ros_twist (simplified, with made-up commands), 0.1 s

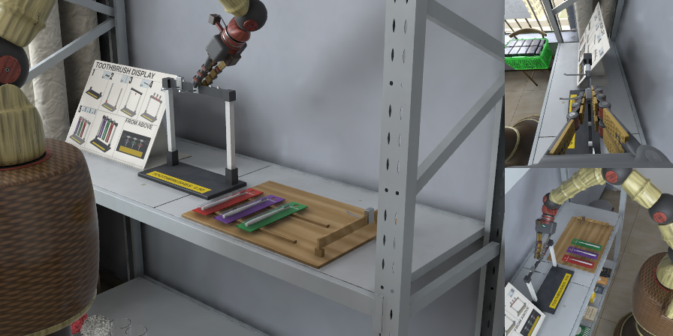R 646 251 286, -15 70 -70, 98 21 0, 12. Base. Camera -355 -1475 707, 53 78 -32, 82 -57 -2

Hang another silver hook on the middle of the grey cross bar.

twist: {linear: {x: 0.000, y: 0.000, z: 0.000}, angular: {x: 0.00, y: 0.00, z: 0.00}}
gripper: {position: 0.027}
cmd_vel: {linear: {x: 0.000, y: 0.000}, angular: {z: 0.00}}
